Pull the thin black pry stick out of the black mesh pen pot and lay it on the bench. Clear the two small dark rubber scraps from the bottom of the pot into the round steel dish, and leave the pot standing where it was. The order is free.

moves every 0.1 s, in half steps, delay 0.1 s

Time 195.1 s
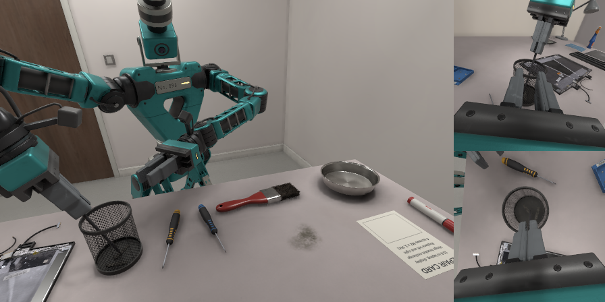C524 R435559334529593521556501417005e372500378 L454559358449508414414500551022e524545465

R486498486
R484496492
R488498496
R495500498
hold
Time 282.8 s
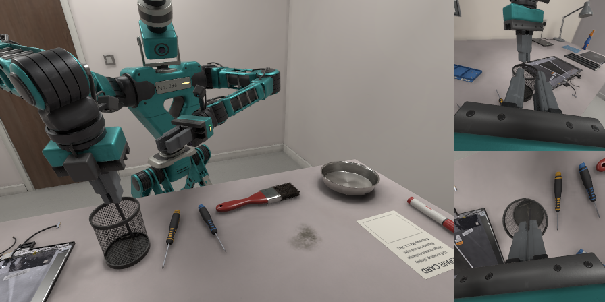C524 R446557340496597526599501513005e392499372 L462548373449509414414500551020e538531475

R498502468496500500500
R501502480
hold
R500500500
hold
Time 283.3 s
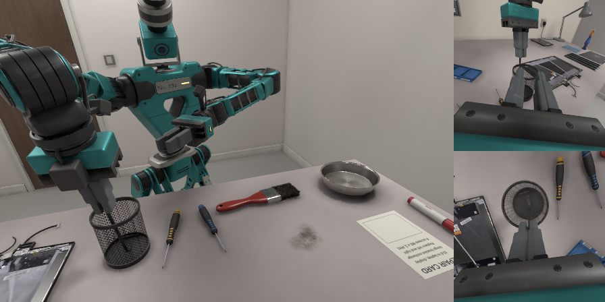C524 R446558334496597523599501514005e395499372 L462548373449509414414500551020e538531475

hold
R501504497502500499500
R501506497506502500500
R501508497507502501500
R500506496505500502500
R500504496507500501500
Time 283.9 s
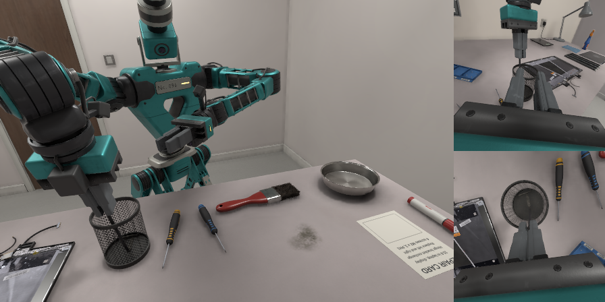C524 R446559334495596527599501513005e398501371 L462548373449509414414500551020e538531475

R501502497509500501500
R501500497509498501500
R502496499507498501500
R503492501505498502500
R501488502504498500500
